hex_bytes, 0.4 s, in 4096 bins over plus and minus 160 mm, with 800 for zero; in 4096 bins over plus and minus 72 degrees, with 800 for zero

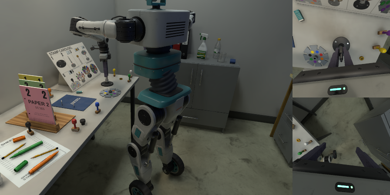R 58 359 1666, 0 100 0, 87 0 50, 128. L -292 475 1335, 1 100 0, -3 0 100, 17. Base. Camera 1313, 1 44 90, 100 -2 0

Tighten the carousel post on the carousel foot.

8008008008008008000008057FD802810801D5EF0F800800800
